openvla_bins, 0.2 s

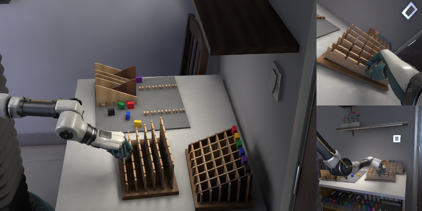R -117 171 1631, 33 76 56, 94 -31 -14, 0, tips 15 40 124, 24 53 125, 6 55 125, -10 43 56, -22 42 51. Base. Camera 1067, -1 -85 -53

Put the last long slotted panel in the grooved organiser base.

127 130 131 124 135 118 0 128 128 128 128 127 127 128 128 128 128 128 128 128 128 128 128 128 128
